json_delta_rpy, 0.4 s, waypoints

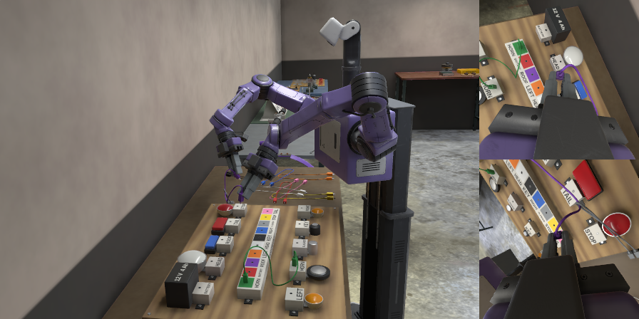R 471 -61 209, -15 49 -86, 61 -64 -47, 12. L 506 258 246, 61 31 -73, 57 -81 14, 12. Base. Camera 746 1534 749, -17 -94 -29, -98 19 -4

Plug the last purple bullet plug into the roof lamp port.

{"right": {"position": {"x": 47.7, "y": 100.6, "z": 25.8}, "rotation": {"roll": 3.1, "pitch": -22.8, "yaw": 19.9}, "grip": 0.00}, "left": {"position": {"x": -6.8, "y": 60.2, "z": -43.8}, "rotation": {"roll": 1.4, "pitch": 2.0, "yaw": 15.2}, "grip": 0.00}}
